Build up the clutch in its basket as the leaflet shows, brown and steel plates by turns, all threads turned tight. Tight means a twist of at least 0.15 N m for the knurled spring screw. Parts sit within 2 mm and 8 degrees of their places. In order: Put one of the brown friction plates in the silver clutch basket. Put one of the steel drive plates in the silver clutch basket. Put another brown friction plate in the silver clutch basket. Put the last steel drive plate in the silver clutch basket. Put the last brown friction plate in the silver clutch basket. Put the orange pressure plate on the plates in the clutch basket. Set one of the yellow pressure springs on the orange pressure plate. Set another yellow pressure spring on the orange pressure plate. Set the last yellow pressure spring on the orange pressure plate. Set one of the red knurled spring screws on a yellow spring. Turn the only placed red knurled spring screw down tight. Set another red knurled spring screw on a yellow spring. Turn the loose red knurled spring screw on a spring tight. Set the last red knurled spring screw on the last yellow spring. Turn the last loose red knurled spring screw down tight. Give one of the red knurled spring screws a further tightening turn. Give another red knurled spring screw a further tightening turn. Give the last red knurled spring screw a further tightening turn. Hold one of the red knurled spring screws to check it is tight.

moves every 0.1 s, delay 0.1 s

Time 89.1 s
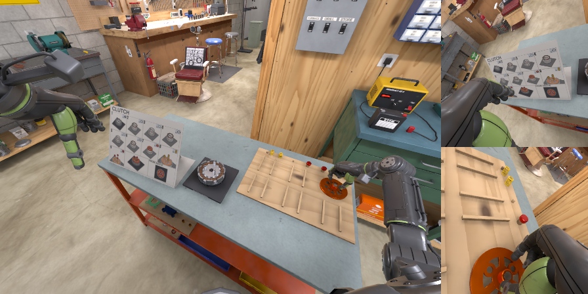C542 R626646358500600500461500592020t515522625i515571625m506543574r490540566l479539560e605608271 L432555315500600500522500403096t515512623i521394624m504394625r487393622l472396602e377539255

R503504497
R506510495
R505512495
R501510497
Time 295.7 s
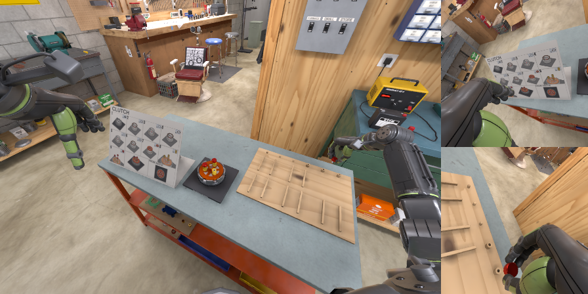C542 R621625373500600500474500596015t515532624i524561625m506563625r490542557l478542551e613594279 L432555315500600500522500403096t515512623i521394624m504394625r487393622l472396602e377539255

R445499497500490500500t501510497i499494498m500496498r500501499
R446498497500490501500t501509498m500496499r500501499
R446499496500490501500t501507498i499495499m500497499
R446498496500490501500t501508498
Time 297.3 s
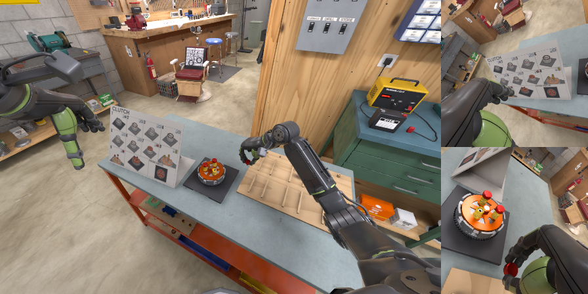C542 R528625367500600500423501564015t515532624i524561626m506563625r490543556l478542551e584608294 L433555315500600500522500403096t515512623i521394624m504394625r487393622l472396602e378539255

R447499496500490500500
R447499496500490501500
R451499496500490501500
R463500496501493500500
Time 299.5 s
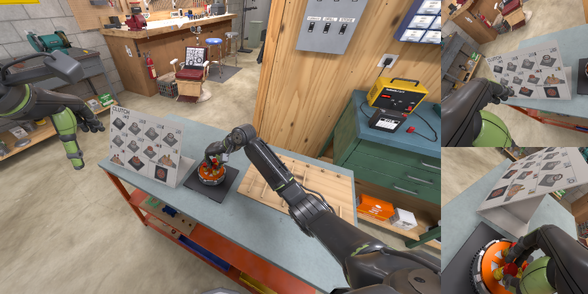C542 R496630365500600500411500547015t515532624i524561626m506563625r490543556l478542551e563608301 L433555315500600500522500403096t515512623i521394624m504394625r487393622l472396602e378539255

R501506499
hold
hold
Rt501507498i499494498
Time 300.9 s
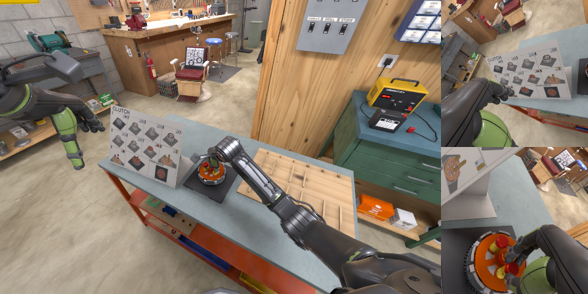C542 R496633365500600499477501597013t514534623i524560625m506564625r490543556l478542551e558613297 L433555315500600500522500403096t515512623i521394624m504394625r487393622l472396602e378539255

R502499499499550499500
R502499499499549499500
R503499499500542499500
R503499498500532499500e473487506
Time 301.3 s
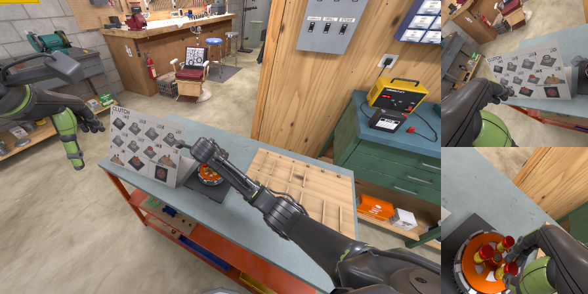C542 R496633366499600499548501588014t515533624i525560625m506564625r490543556l478542551e543609300 L433555315500600500522500403096t515512623i521394624m504394625r487393622l472396602e378539255

R503499498499518500500
hold
hold
R502499498500500499500
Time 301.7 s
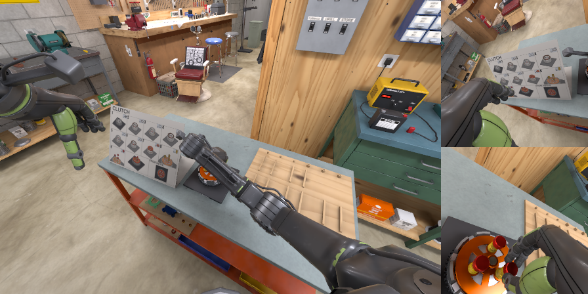C542 R496632366499600500571501570014t516533624i525560625m506563625r490543556l478542551e537606301 L433555315500600500522500403096t515512623i521394624m504394625r487393622l472396602e379539255

hold
Rt500513496i498491497m500494498
R502499498500495500500t500504499i499497499m500498499
R503499498500486500500t500499500i500501500m500501500
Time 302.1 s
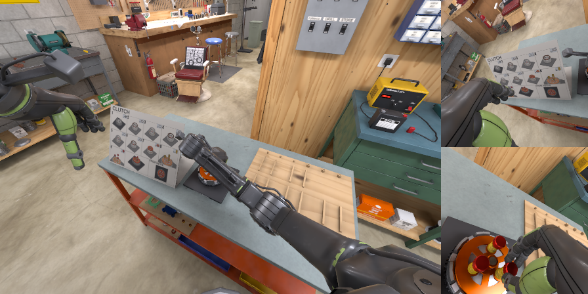C542 R496633366500600500571500570014t517533624i525560626m506563625r490543556l478542551e536606301 L433555315500600500522500403096t515512623i521394624m504394625r487393622l472396602e378539255

R503499498500470500500t500497500i500503500m500503500
R502499498500456500500t499496500i500503500m500504500e543508500
R502499498500448500500
R501499499500446501500i500501500m500501500
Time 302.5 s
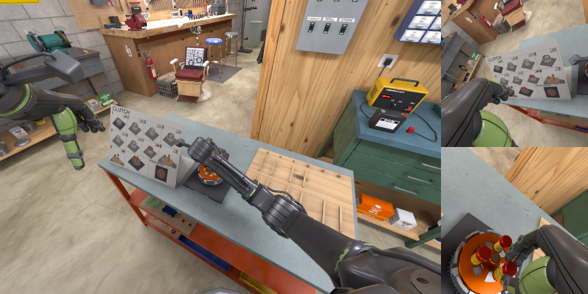C542 R497633366500600500539500592020t517530624i525564626m506565625r490543556l478542551e548609301 L433555315500600500522500403096t515512623i521394624m504394625r487393622l472396602e378539255

R501499499500446501500m500499500
R501498499500447501500
R501497500501447501500
R501497501501447501500
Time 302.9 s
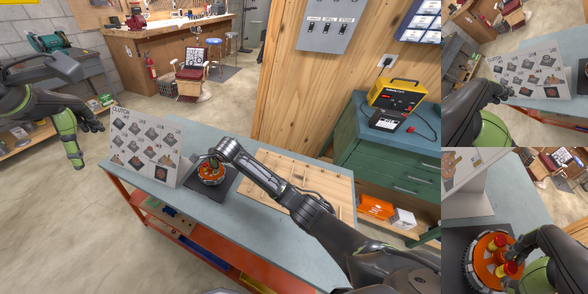C542 R496634365501600499462502592023t517528624i525565626m506566625r490543556l478542551e566608302 L433555315500600500522500403096t515512623i521394624m504394625r487393622l472396602e378539255

R501497500501447501500
R501497501500449501500i500502500r500499502l500499501
R500497501500449501500t499500500i499501500l500498502
R500498500500448501500
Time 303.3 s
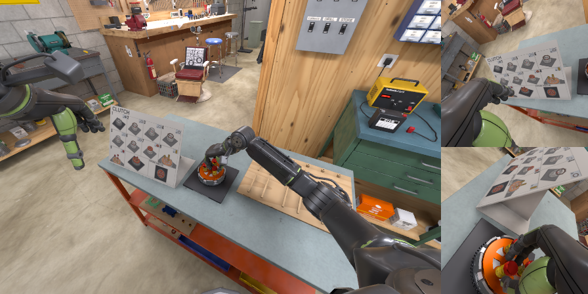C542 R497633366502600499408502540023t517528624i525565626m506566625r490542556l478541551e572599307 L433555315500600500522500403096t515512623i521394624m504394625r487393622l472396602e378539255

R500498499500448501500r500500503l501498503
R500498499501450500500t499499500r500499504l501499505
R500497499501465500500r500500504
Rr500500503
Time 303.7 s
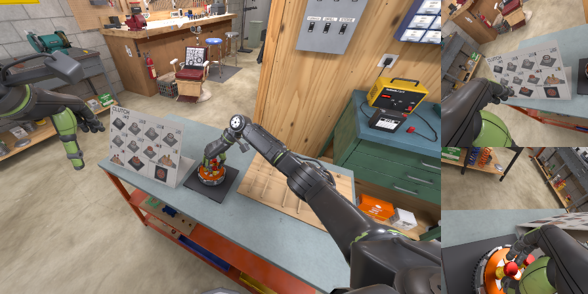C542 R497633366501600500406501466023t516528624i524566626m506566625r490541560l479539555e559589315 L433555315500600500522500403096t515512623i521394624m504394625r487393622l472396602e378539255

R501499498500497500500r500500502l500500503
Rr500500502l500500502
Rm500501500r500500502
Rt500503500i500495500m500497500r500499503
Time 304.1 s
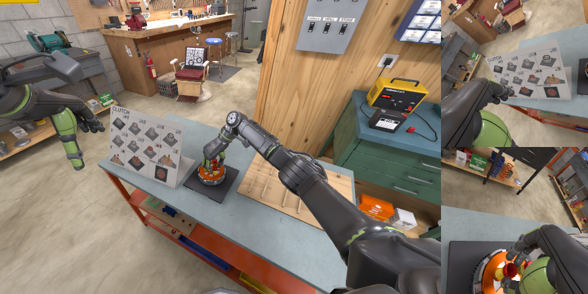C542 R497632366500600500411500454024t515527624i524566626m506566625r490541563l479539559e555586317 L433555315500600500522500403096t515512623i521394624m504394625r487393622l472396602e378539255

R501499501500501500500t500505500i500493499m500495500
R502499502500503500500i499493499
R502499501500506500500t500504500i499498500m500499500
R502499500501510500500t500504499i499496499m500498499r500500499
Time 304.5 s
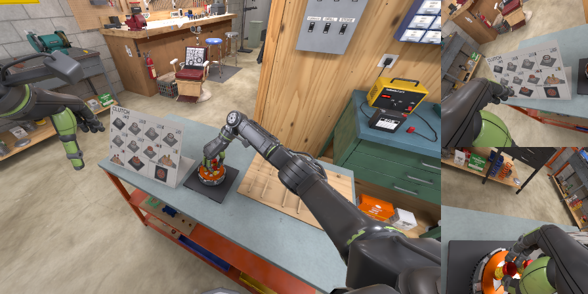C542 R497632366500600500410500456017t516530624i525562626m506563626r490540566l478539559e555586317 L433555315500600500522500403096t515512623i521394624m504394625r487393622l472396602e378539255

R503499500501525500500t500511496i498492497m500494497r500500497l500501498
R502499500500542501500t501518494i498488496m499490496l501500497
R502498500500550501500t502517494i498488496r500500497l501501497
R502498499500552501500r500500497l501501498e525525479
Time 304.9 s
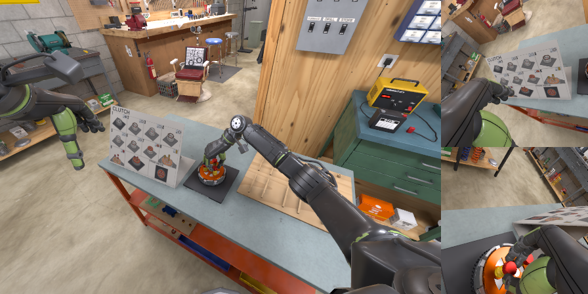C542 R497633366501600500401501490014t515533624i524562626m506562625r490540564l479539557e565593313 L433555315500600500522500403096t515512623i521394624m504394625r487393622l472396602e378539255

R502498499501551501500l501501498
R501497499501551501500r500500497l500500498
R501498499500551500500i497488496r500500497l500500498
R501498499499553500500
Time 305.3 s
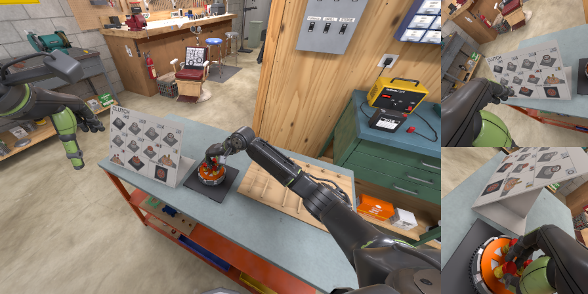C542 R497633366501600500421501561014t515533624i525562626m506561625r491540561l479540555e573602305 L433555315500600500522500403096t515512623i521394624m504394625r487393622l472396602e378539255

R500498498500555500500r500501497l500501498
R500498498500556500500
R500498498500556500500
R501498498500556500500m500493497r499501499l500501499
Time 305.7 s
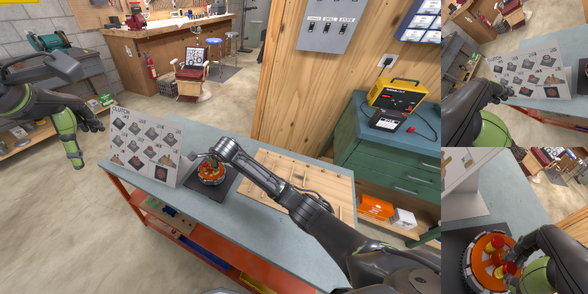C542 R496633365500600499489501599014t515533624i524562626m506561625r491541558l479541552e561609301 L433555315500600500522500403096t515512623i521394624m504394625r487393622l472396602e378539255

R501498498500551499500
R501498499499541499500
R501498499499528499500r500501499
R502498498500513499500t502515495i498489496
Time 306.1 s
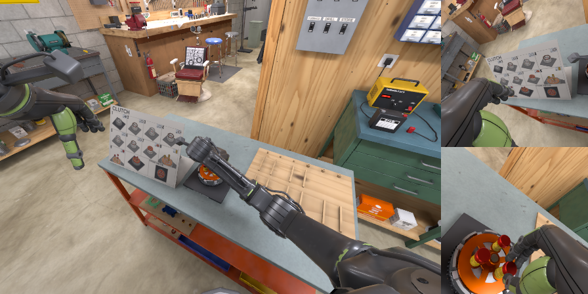C542 R496633366499600500558501581014t515533624i524562626m506561625r490542557l478542551e541608300 L433555315500600500522500403096t515512623i521394624m504394625r487393622l472396602e378539254

Rt501511496i498490497m500495498r500501499
R502498498500500500500t501514496m500494498
Rt501516495i498488496m500493497
R501498498499497500500t501510497i499493498m500496498
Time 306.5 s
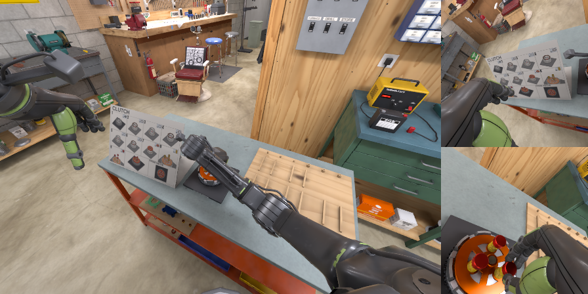C542 R496633365500600500568500573014t515532624i524562626m506561625r490543556l478542551e538607300 L433555315500600500522500403096t515512623i521394624m504394625r487393622l472396602e378539254

R501498499499492500500t500501500i500499500m500499500
R501498499500482500500t500498500i500502500m500502500e519502502
R501498499500465500500t500496500i499504500m500504500
R502499499500453500500
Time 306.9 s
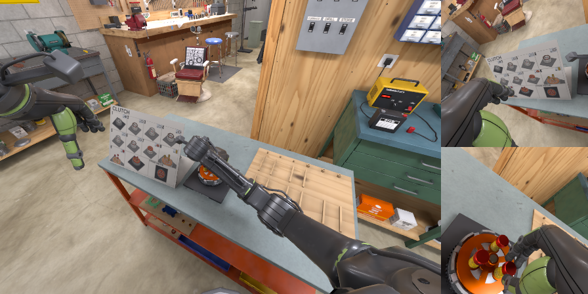C542 R496632366500600500553500585018t516531624i525564626m506563625r490543556l478542551e542608301 L433555315500600500522500403096t515512623i521394624m504394625r487393622l472396602e378539255

R502500498500449501500
R501499499500449501500t499500500
R501499500501448501500
R501499500501448501500
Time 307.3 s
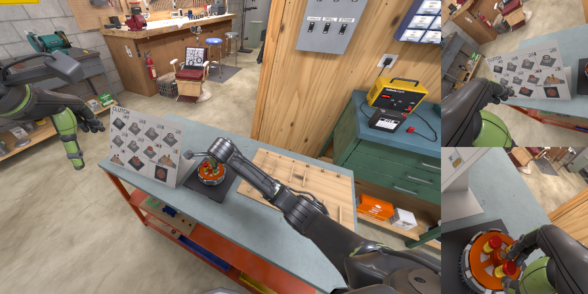C542 R496633365501600499480501598023t515529624i524567626m506565625r490543556l478542551e560609301 L433555315500600500522500403096t515512623i521394624m504394625r487393622l472396602e378539255

R501499500500449500500
R501498501500449500500
R501498501500449501500t501500500
R502499501500449501500
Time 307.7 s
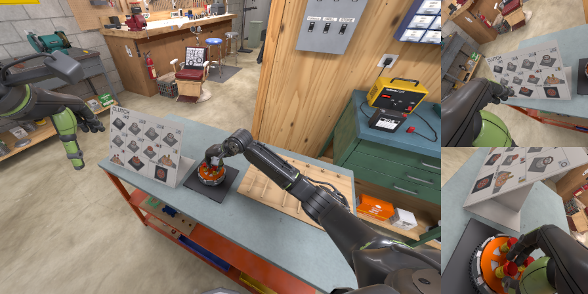C542 R496633365502600500418502557022t515529624i524567626m506566625r490543556l478542551e572603304 L433555315500600500522500403096t515512623i521394624m504394625r487393622l472396602e378539255

R501499501500448501500
R500499500500448500500t500499500r500499504l501498502
R500499499500448500500l500498503
R500498498500456500500m500501500r500497504l501497504
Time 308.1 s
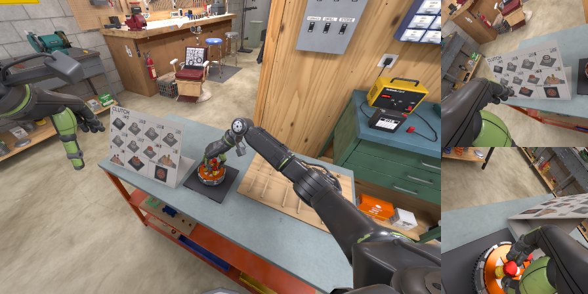C542 R497633366501600500401501484023t515529624i524567626m506565625r490542558l479541552e566594312 L433555315500600500522500403096t515512623i521394624m504394625r487393622l472396602e378539255

R500498498500476501500r500499505l500499505
R501498499500492500500
R502499499t500499500r500500504
Rl500500502
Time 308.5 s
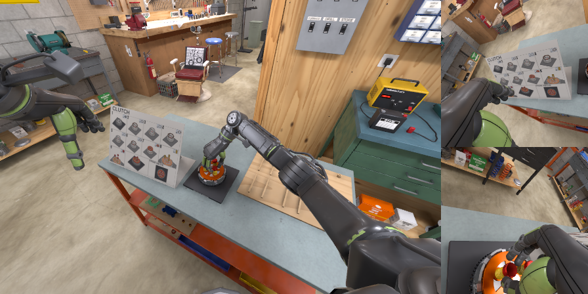C542 R497632366500600500411500454024t515528624i524567626m506566625r490540563l478539558e555586317 L433555315500600500522500403096t515512623i521394624m504394625r487393622l472396602e378539254

R501500499500501500500t500504500i500493499m501495500r500500502
R501500500500502500500
R502499501500504500500i500493499m500495500
R502499501501508500500t500499500i500499500m500499500
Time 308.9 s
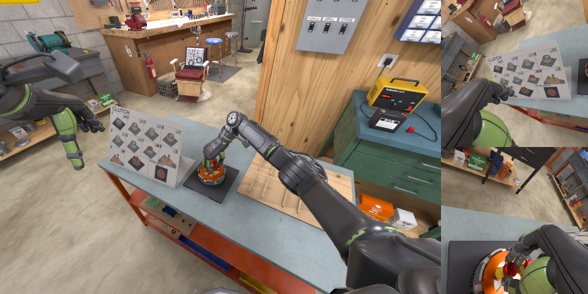C542 R497632366501600500410500456018t515530624i524562626m507563626r490540566l478539559e555586317 L433555315500600500522500403096t515512623i521394624m504394625r487393622l472396602e378539255

R502499500501517500500t500505499i499496499m499497499
R503499500500535500500t501513496i498492497m500494497r500500497l501501498
R503499500500549501500t501519494i498489497m499491496
R502498499501552501500i498489496r500500497l501501497e531526478
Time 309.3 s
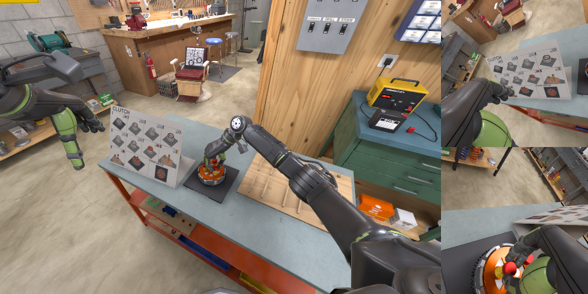C542 R497633366502600500400501492015t515533624i524562626m506562625r490540564l479539558e563592314 L433555315500600500522500403096t515512623i521394624m504394625r487393622l472396602e378539255

R502498499501551501500i498488496m500490496r500500497
R501498499500551501500m500490496l500500498
R501498499500551501500r500500497l500500498
R501498498500552500500t502516494r500500497l500500498
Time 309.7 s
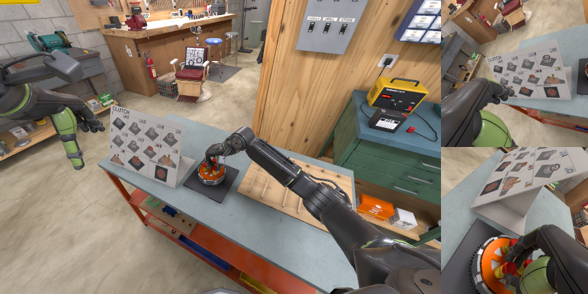C542 R497633366501600499422501562014t515533624i524562625m506562625r490540561l479540555e573601306 L433555315500600500522500403096t515512623i521394624m504394625r487393622l472396602e378539255

R501498498500554500500
R500498498500556500500r500501497l500501498
R500498498500556500500
R501498498499556500500
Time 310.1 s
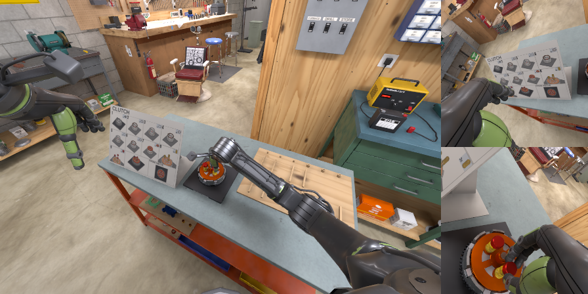C542 R496633365500600499491501600014t515533623i524562625m506562625r490541558l478541553e563608301 L433555315500600500522500403096t515512623i521394624m504394625r487393622l472396602e378539255

R501498499499554499500t503516495r499501499l500501498
R501498499499545499500
R501498498500534499500
R501498498500519499500t502517494m500492496r500502499
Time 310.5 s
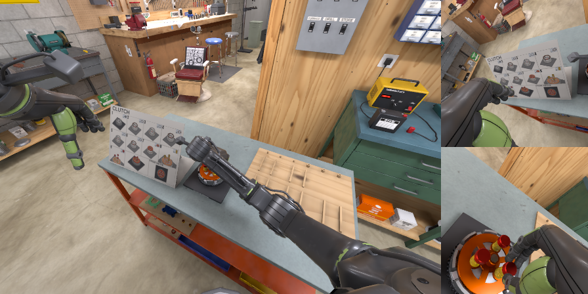C542 R497633366499600500559501581014t516533624i524562625m506561625r490542556l478542551e543608301 L433555315500600500522500403096t515512623i521394624m504394625r487393622l472396602e378539255

hold
hold
R501498498500494500500t501514495i498491497m499493497
R501498498500486500500t500505499i499496499m500497499
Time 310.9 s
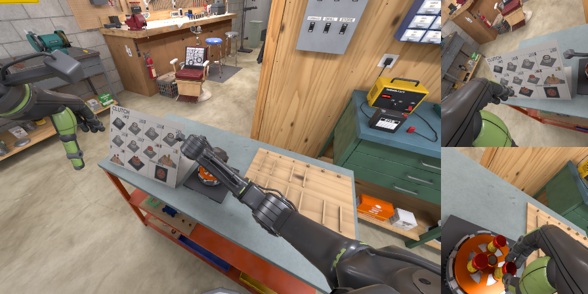C542 R496633366500600500567500574014t516533624i524562625m507561625r490543556l478542551e538607301 L433555315500600500522500403096t515512623i521394624m504394625r487393622l472396602e378539254

R501498499500470500500t500499500i500501500m500501500r500499500e530505501
R502498499500455500500t499497500i500502500m500503500
R501498498500449501500t500497500i500503500m500503500
R501499499500448501500
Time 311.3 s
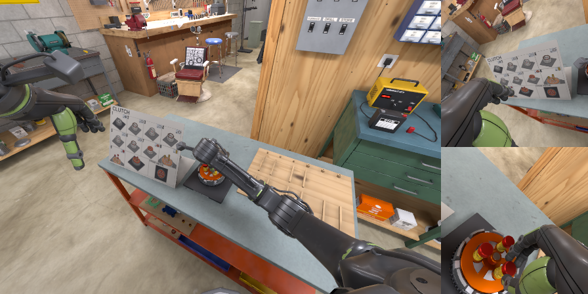C542 R497633366501600500524500597019t516530624i525565626m506563625r490542556l478542551e549609301 L433555315500600500522500403096t515512623i521394624m504394625r487393622l472396602e378539255

R501500499500448500500t500499500
R501499499500448500500m500501500
R501498500500448501500
R501498500500448501500
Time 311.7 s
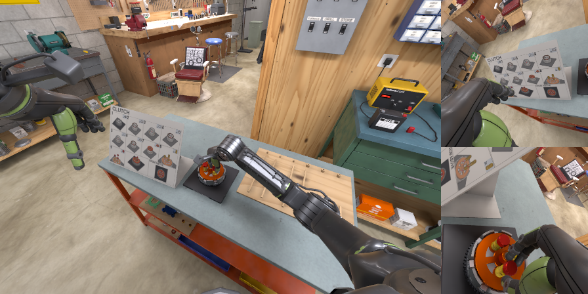C542 R496633365502600499450502587022t516529624i524566626m506566625r490542556l478542551e566607302 L433555315500600500522500403096t515512623i521394624m504394625r487393622l472396602e378539255

R501499501500448501500
R501499501500448501500m500499499
R501499501500449501500i500501500r500500501l500500501
R500499500500449501500t499499500m500501500r500498503l501498503
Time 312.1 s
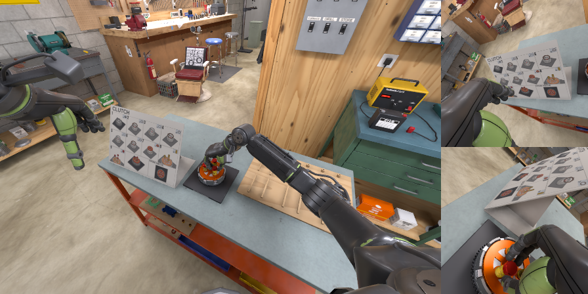C542 R497633366502600500404502527022t516529624i524566626m506566625r490542556l478542551e572599307 L433555315500600500522500403096t515512623i521394624m504394625r487393622l472396602e378539255

R500499499500448500500m500501500
R500498499500451500500r500498503l501498503
R500497498500469501500r500498503l501498503
Rt500499500i499499499r500500505l500499505
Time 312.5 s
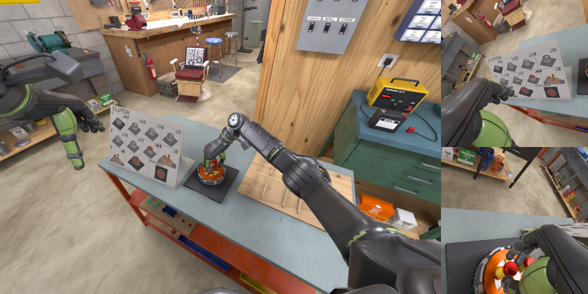C542 R497632366500600500409500458023t515528624i525567626m506566625r490540559l479540554e558588316 L433555315500600500522500403096t515512623i521394624m504394625r487393622l472396602e378539254

R502500499l500500504
Rr500501503
Rr500500502l500500501
Rt500503501i500497501m500496501r500500502l500500501
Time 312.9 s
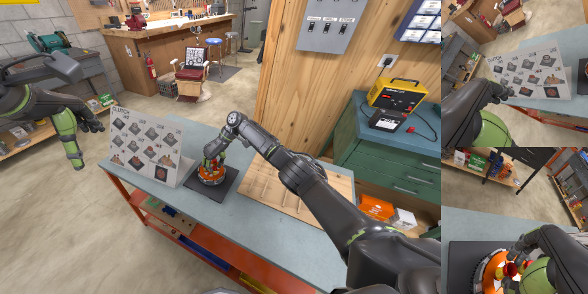C542 R497632366500600500411500455023t515528624i524566625m506566625r490540564l478539558e555586317 L433555315500600500522500403096t515512623i521394624m504394625r487393622l472396602e378539255

R501499500
R502499501501502500500t500504500i500496500m500496500
R502499500501506500500t500505500i500494500m500497500
R502499499500513500500t500505500i500498500m500499500
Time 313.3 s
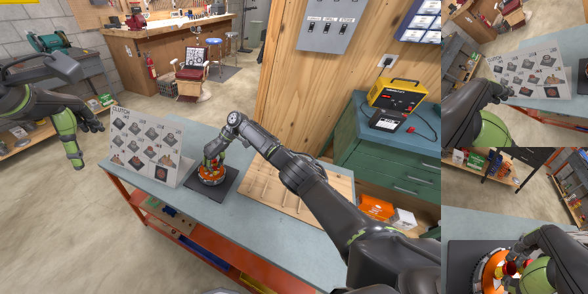C542 R497632367500600500410500457018t515531625i524564626m506563626r490540566l478539559e556587317 L433555315500600500522500403096t515512623i521394624m504394625r487393622l472396602e378539255

R502499500500530500500t500503499i499497499m500498499
R502500500500546500500t501510496i499494497m500494497r500500498l501500499
R502499499500552501500t502517494i498489496m500490496r500500497l501501497
R502498499500552501500t502519493i498488496m499490496e523524479
